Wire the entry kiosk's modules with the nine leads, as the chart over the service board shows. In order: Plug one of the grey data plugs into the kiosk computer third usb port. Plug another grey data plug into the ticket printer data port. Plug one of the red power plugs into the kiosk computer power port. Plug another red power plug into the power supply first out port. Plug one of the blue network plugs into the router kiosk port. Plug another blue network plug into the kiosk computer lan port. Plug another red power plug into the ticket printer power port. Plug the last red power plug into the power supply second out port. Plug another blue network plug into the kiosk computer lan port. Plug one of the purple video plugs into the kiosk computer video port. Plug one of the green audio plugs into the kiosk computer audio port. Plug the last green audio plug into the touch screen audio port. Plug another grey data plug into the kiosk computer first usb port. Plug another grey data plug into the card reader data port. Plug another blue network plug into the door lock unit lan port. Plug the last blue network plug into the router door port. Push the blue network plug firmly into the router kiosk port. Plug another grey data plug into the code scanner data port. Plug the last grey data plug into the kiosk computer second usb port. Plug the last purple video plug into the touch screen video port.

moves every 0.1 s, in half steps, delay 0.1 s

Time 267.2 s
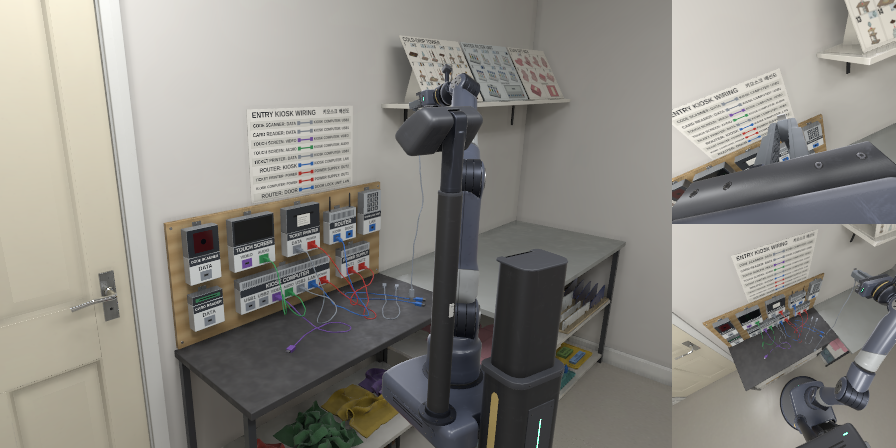C516 R564515666451524584586500551014e580555553

R460500471500496500500
R431500448500492500500
R408502434500488500500
R395502422500488500500
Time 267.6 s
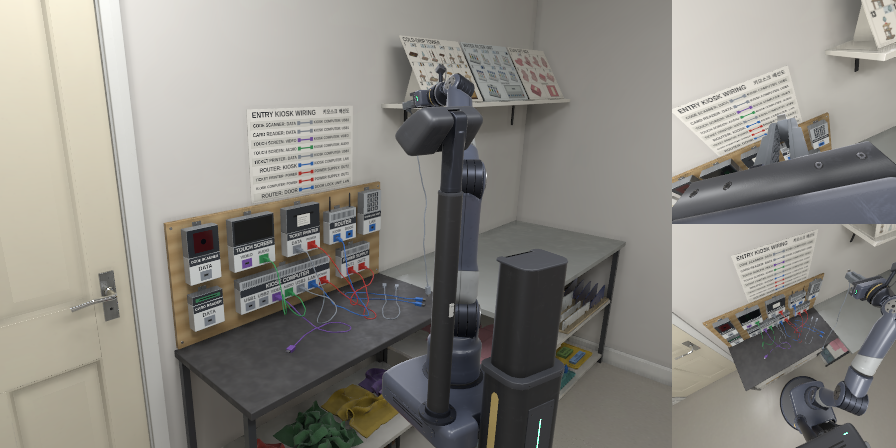C516 R553516658447524582584500554014e579555543

R390502420500486500500
R389502418500486500500
R390504420498486501500
R390504420498486501500
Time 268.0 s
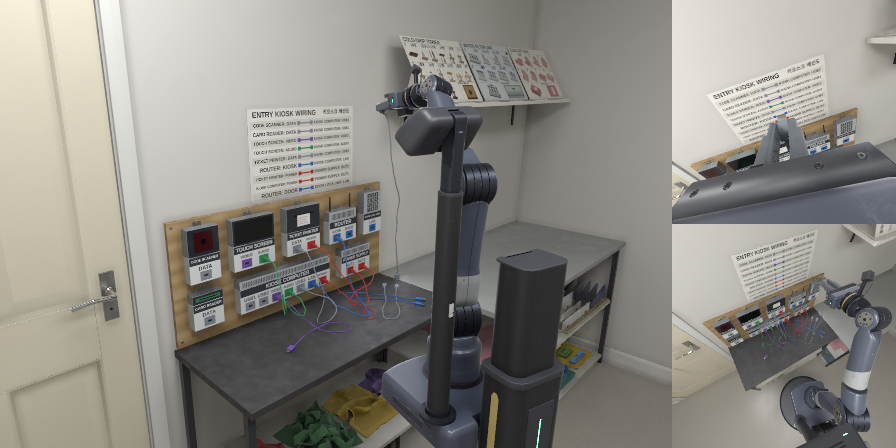C516 R529516641440524577579499562014e583556533

R390502422498484501500
R388502420500484500500
R386504421500486500500
R386504421498486501500
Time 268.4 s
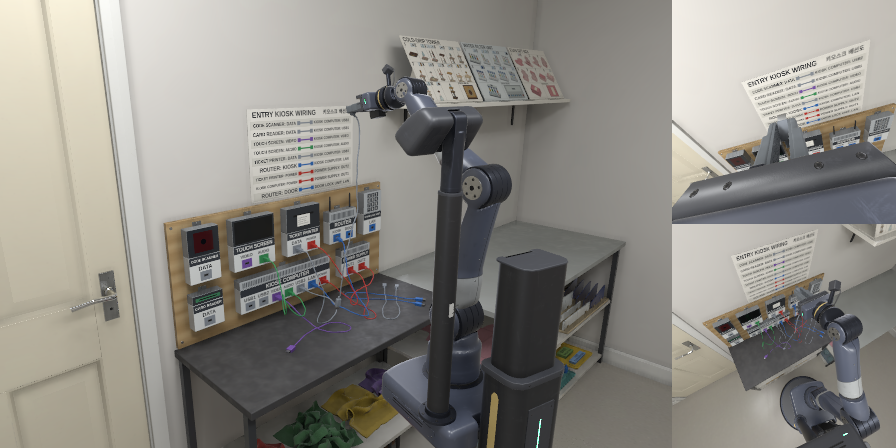C516 R504517624433524570572499569014e589556536

R388502422498486501500
R388502420500484500500
R386502421500484500500
R386504421498486501500
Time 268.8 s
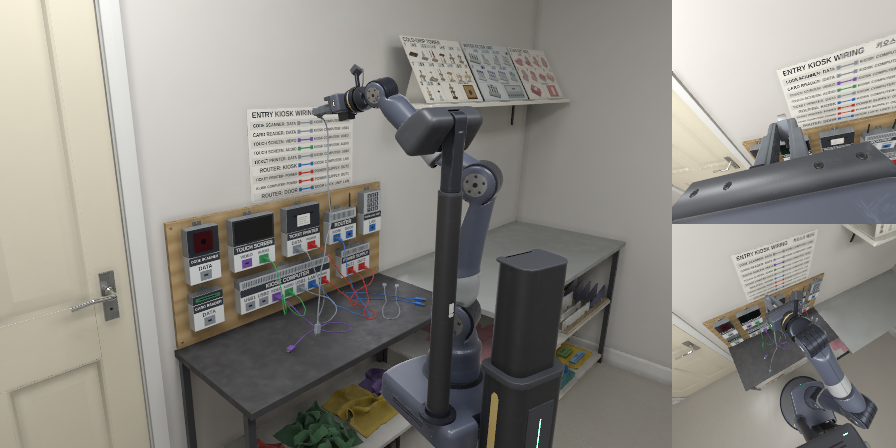C516 R479518606426524563564499576014e583555544

R388506420498486501500
R394514424501482502500
R400530429501478502500
R415554433501472502500
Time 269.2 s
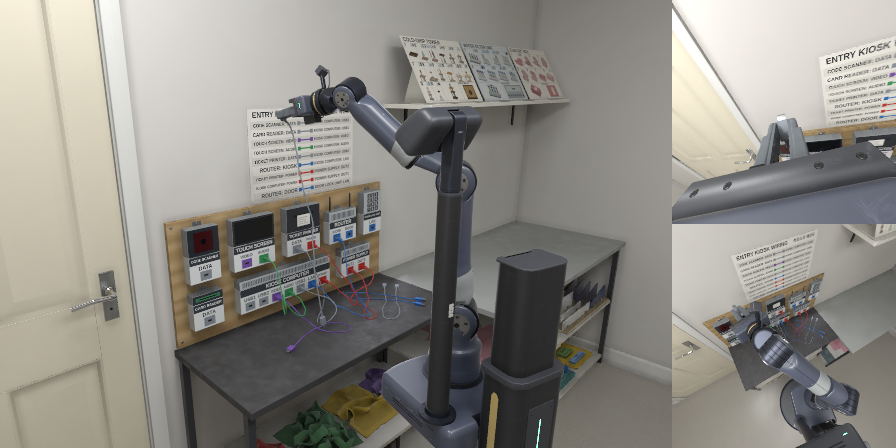C516 R455520590419524554555500583014e570555547

R426578440500466500500
R433594441500462500500
R431600437500460500500
R423580428498462501500
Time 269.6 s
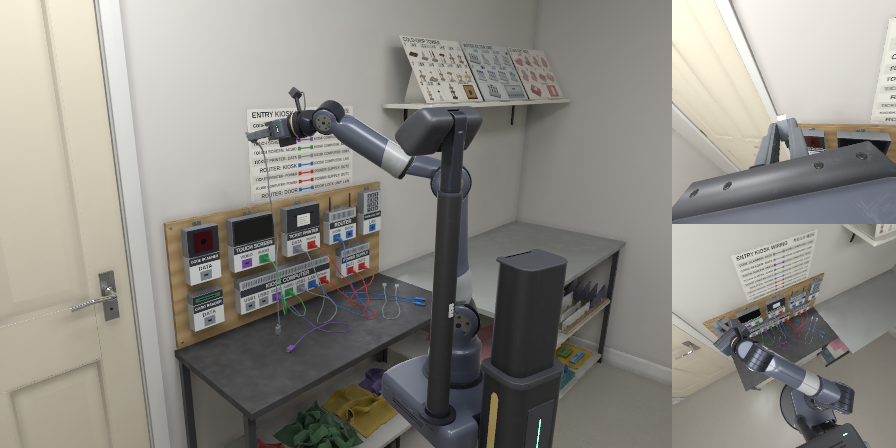C516 R438538576408524532533499594014e570555546

R415552418498468501500
R408528412500474500500
R409514414500478500500
R428514434500482500500
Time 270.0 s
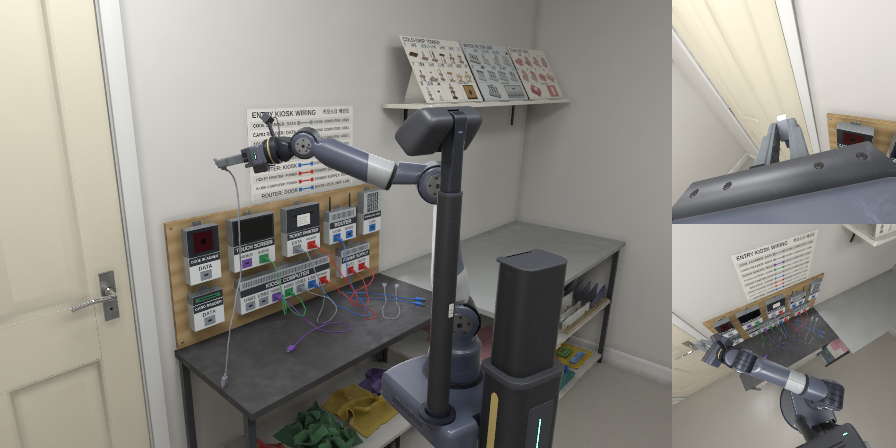C516 R419548558404524511511500599014e554558546

R452522461499488498500
R483530494498496496500
R504540520500502494500
R526558548501508491500
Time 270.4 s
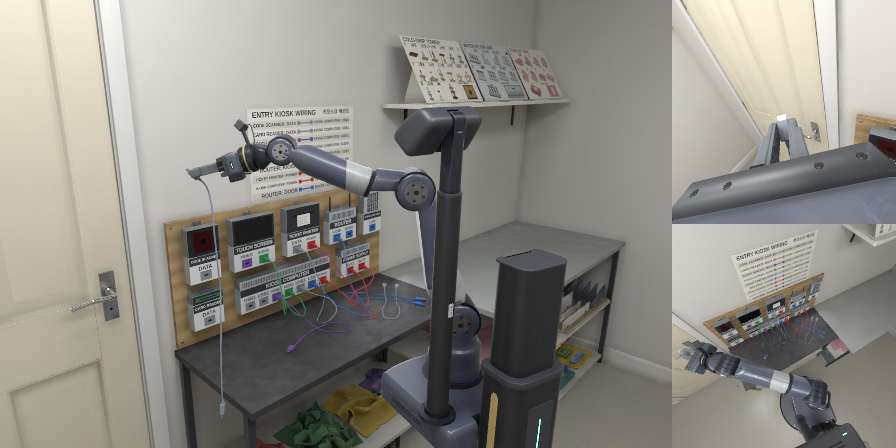C516 R410554551404527504505500600014e549560546

R539576570499512487500
R551586583498516486500
R554592590498518486500
R554594590498518484500
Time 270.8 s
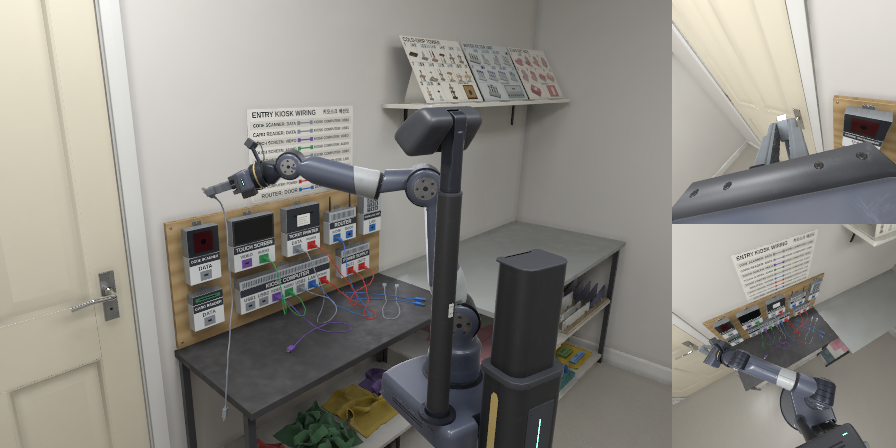C516 R418571566407535513514500599014e558557548

R555596592496520480500
R557594591495524478500
R559594593493526477500
R559592593492528475500
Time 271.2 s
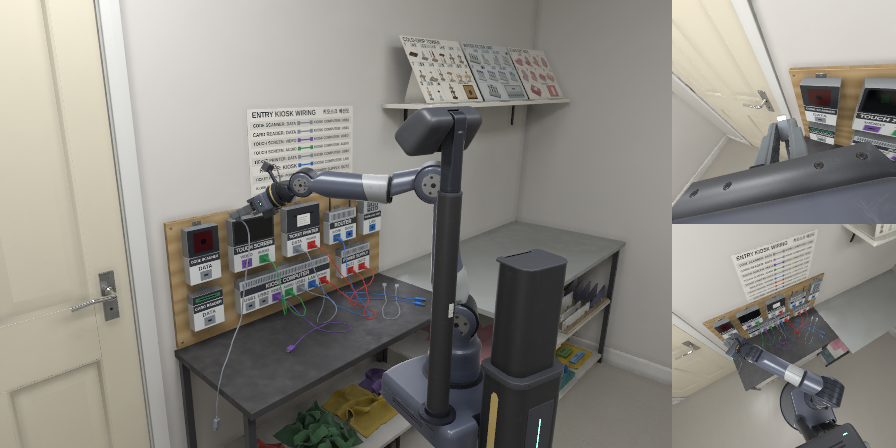C516 R430592586416548526530500596014e562557550

R557592593491532473500
R556598590489534474500
R552604585486532476500
R542614571486530477500
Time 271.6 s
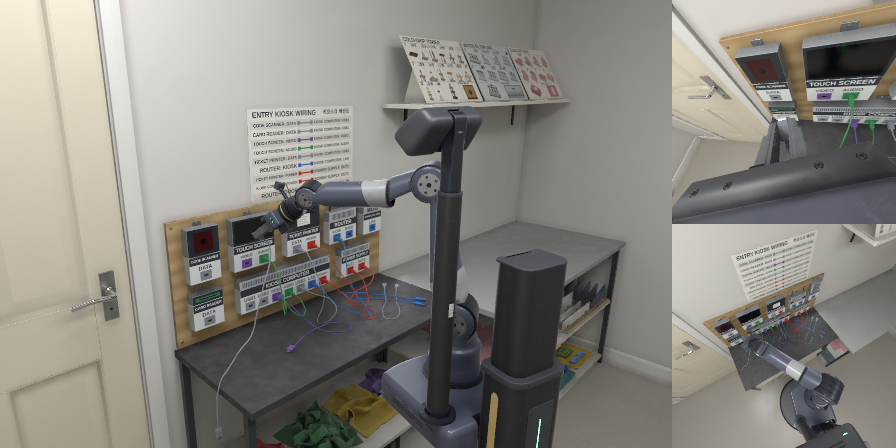C516 R443613605435565538551500586014e558558554

R531624554487528479500
R516630534487524484500
R505632522488520486500
R490632519491516489500
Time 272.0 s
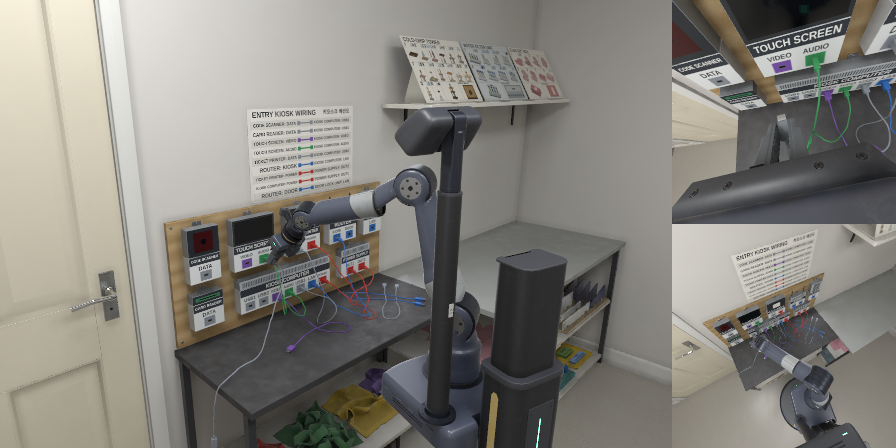C516 R448641616452577542567500575014e545563560

R481630523493512492500
R470622532496508495500
R459614543
R450602553
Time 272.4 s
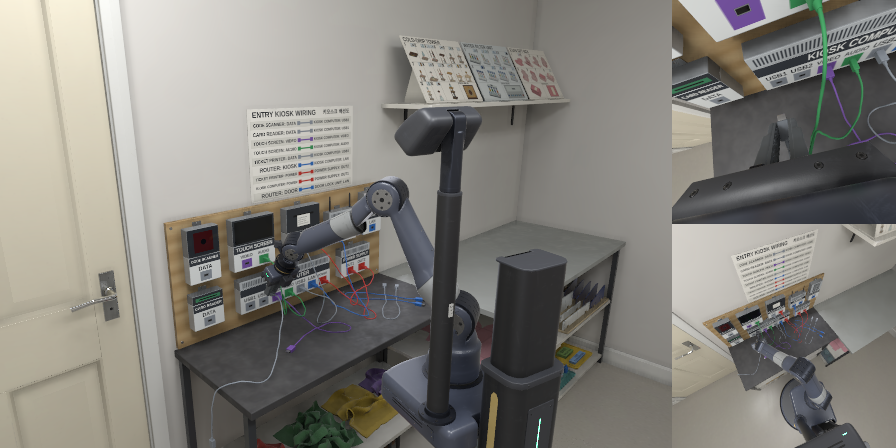C516 R443669622461582542572499569014e527575569

R446582559
R453552554498500501500
R463522541
R480502521
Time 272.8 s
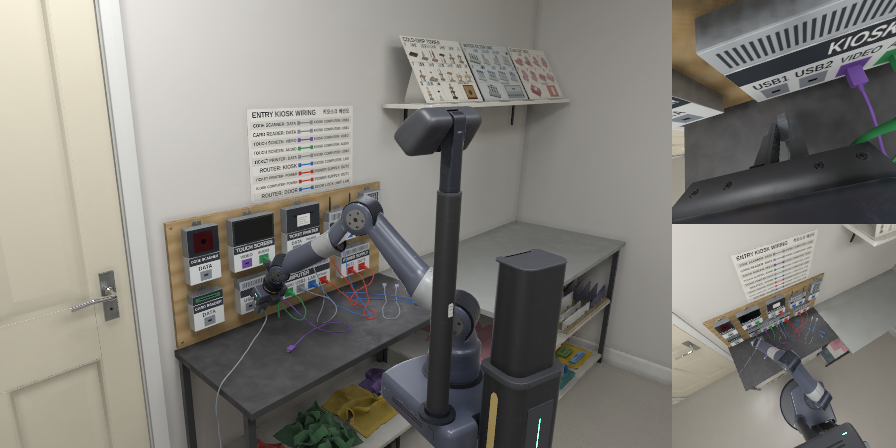C516 R432685634461582541573500569014e516589578

hold
hold
hold
hold
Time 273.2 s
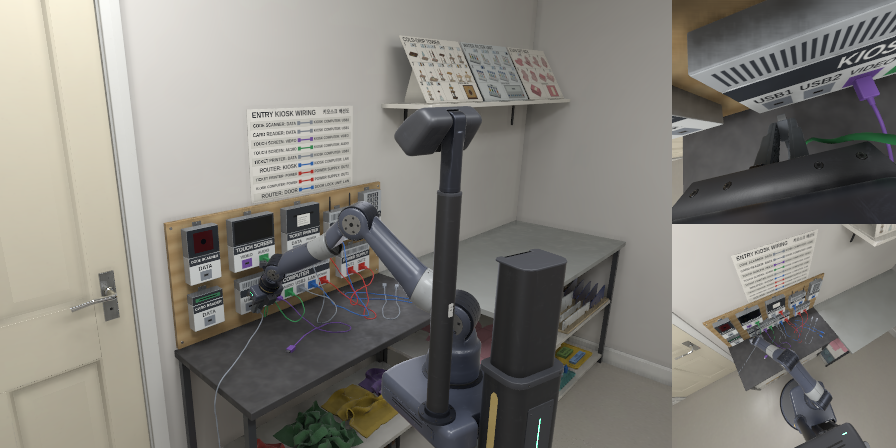C516 R430685635461582541573500569014e515589578

hold
hold
hold
hold
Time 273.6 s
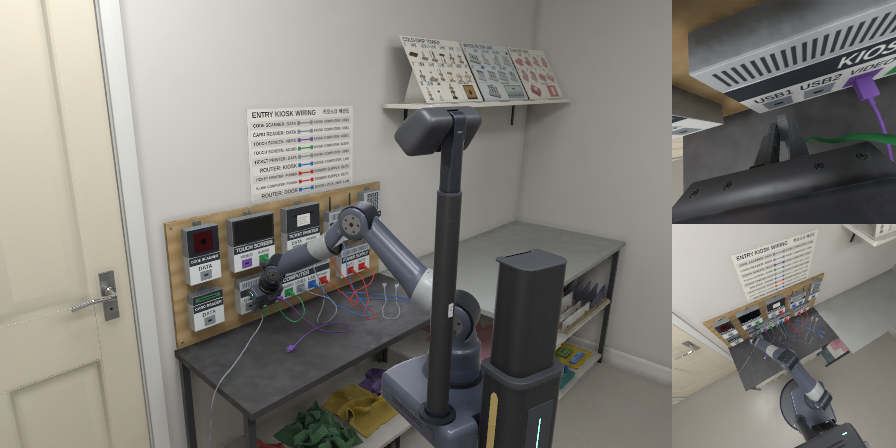C516 R430685635461582541573500569014e515589578

R504496500
hold
hold
hold
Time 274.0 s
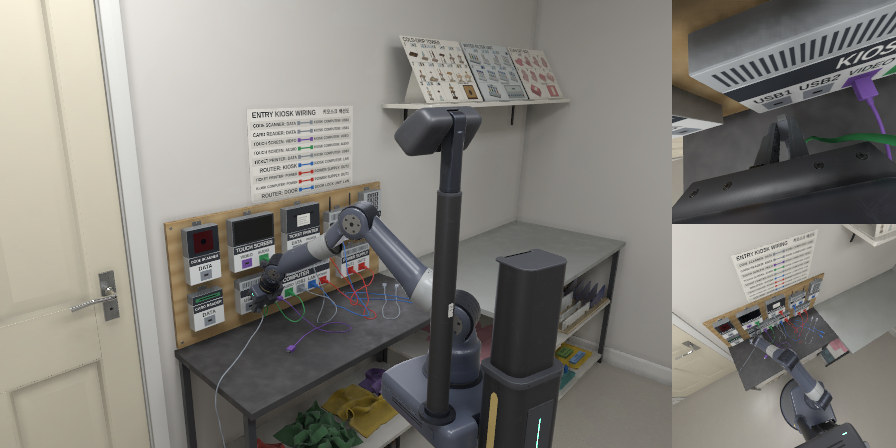C516 R430685635461582541573500569014e516589578

hold
hold
hold
R498496501
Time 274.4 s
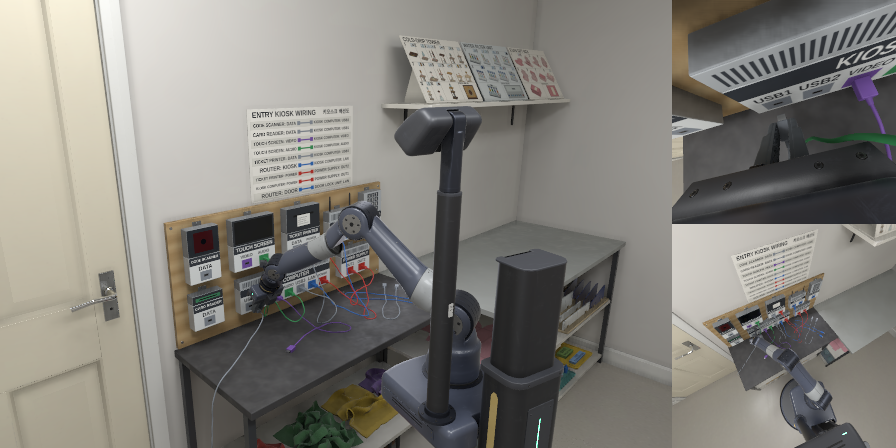C516 R430685635461582541573500569014e516589578

R495496504503500501500
R494496507
R497496508
R497498508
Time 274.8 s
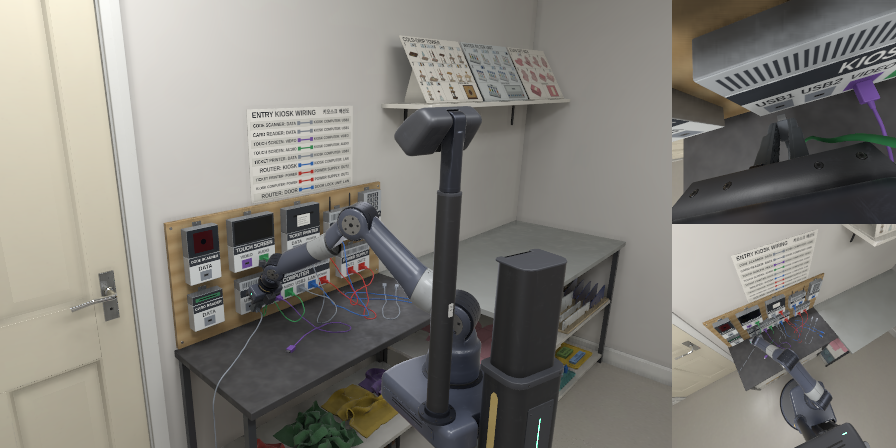C516 R429685636460582542573500569014e515590579

R495498509
R492498507
R494498507
R495496509
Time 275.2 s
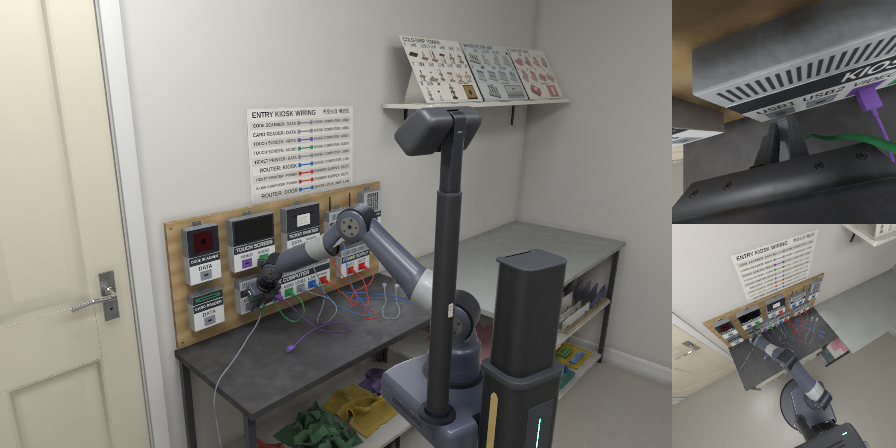C516 R427685638461582542573500569014e514592579

R493498509
R491498510
R489498511
R488498513
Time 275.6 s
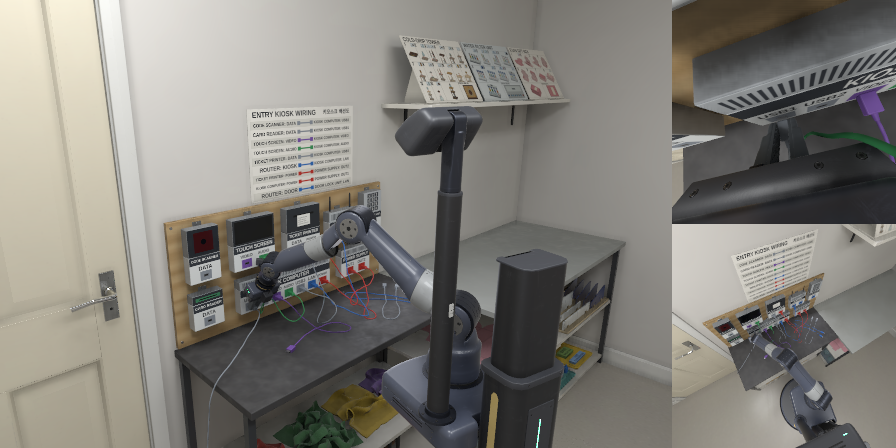C516 R427684639462582542573499569014e513593580

R485498517502498504500
R484498515
R483498518
R480498521
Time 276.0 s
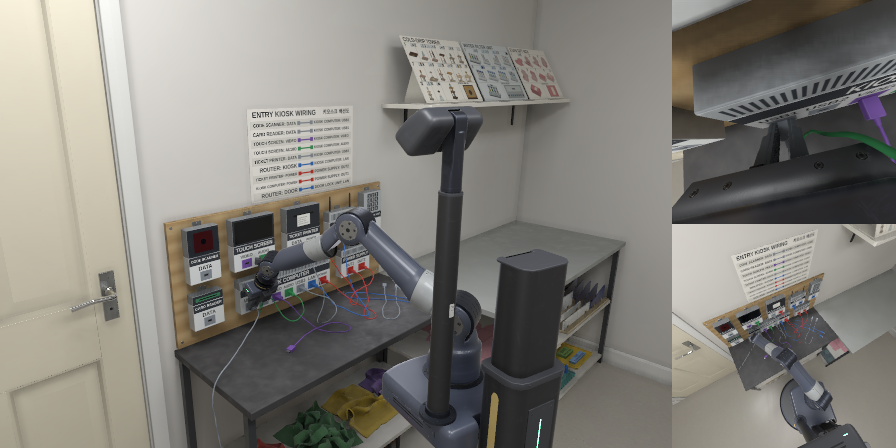C516 R426684640462583541572499569014e513594581

R499500503502500504500
hold
hold
R499500503
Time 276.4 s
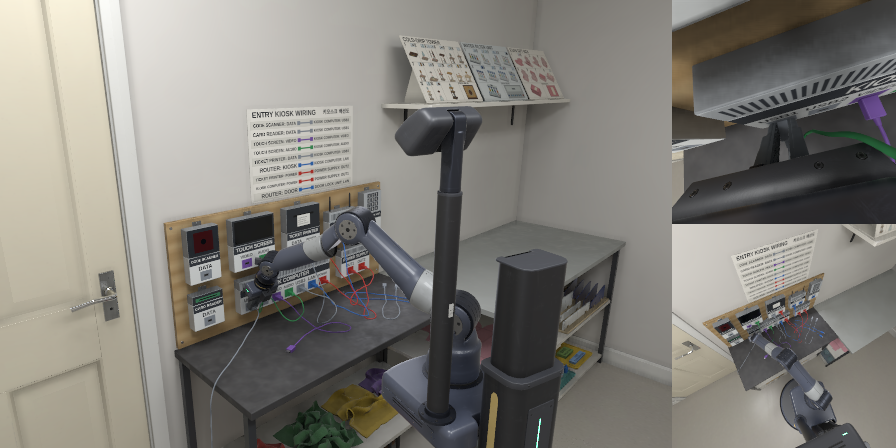C516 R426684640461583541573500569014e513594581

hold
hold
R500500500503500503500
R502500499
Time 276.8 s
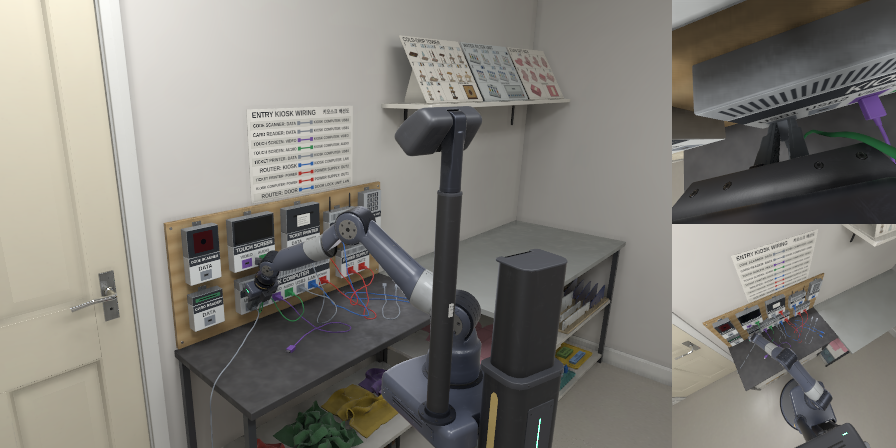C516 R426684640461582541573500569014e513593580

R504498498
hold
hold
hold
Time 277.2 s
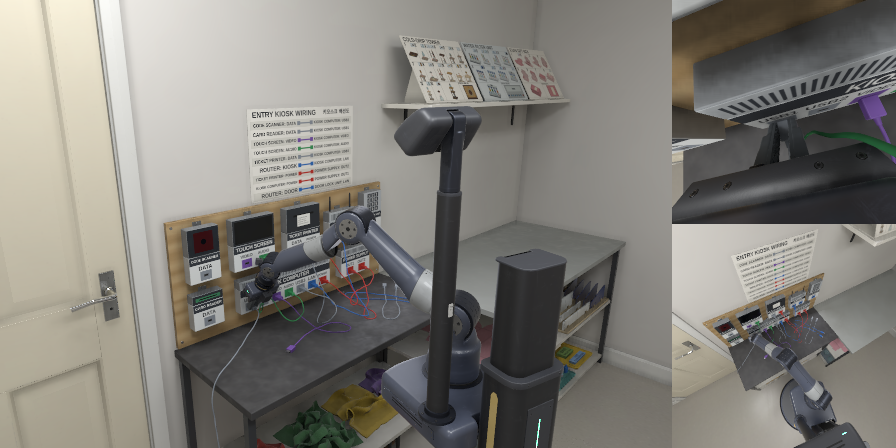C516 R426684640460581542573500569014e513593580

hold
hold
hold
hold
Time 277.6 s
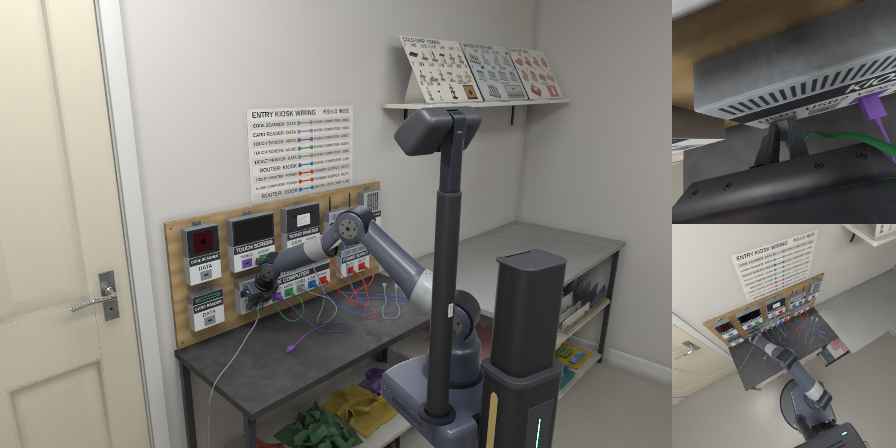C516 R426684640460581542573500569014e513593580

hold
hold
hold
hold
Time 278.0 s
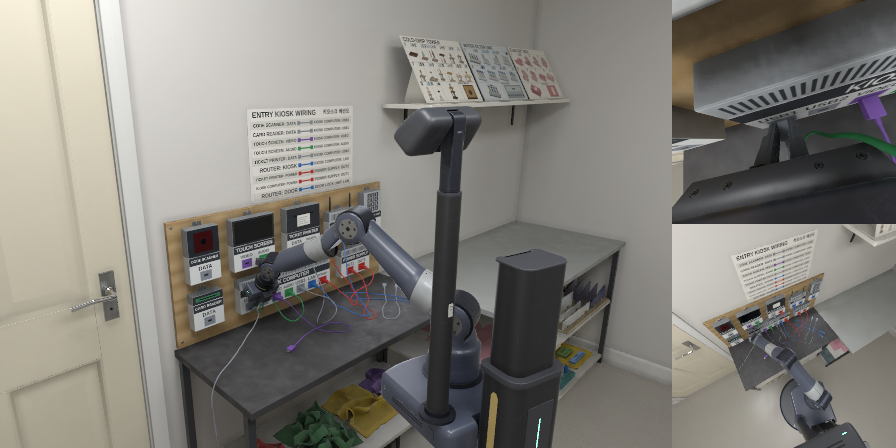C516 R426684640460581542573500569014e513593580

hold
hold
hold
hold
